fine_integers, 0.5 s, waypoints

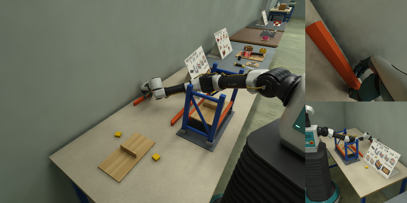R 229 -858 19, -41 -31 -86, 42 -90 12, 32, tips 15 23 124, 24 70 125, 6 71 125, -10 41 58, -21 40 53. Base. Camera 723 111 679, -40 -73 -56, -88 48 0
22915,-85802,1875,27670,5672,-7041,3241,1491,2306,12401,2351,6993,12502,594,7102,12483,-968,4089,5841,-2143,4048,5305,0,0,0

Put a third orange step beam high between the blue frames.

23204,-85843,1931,28455,6292,-8113,3493,1513,2275,12430,2352,7218,12503,594,7202,12483,-1060,4111,6345,-2160,3908,5916,-5,2,3
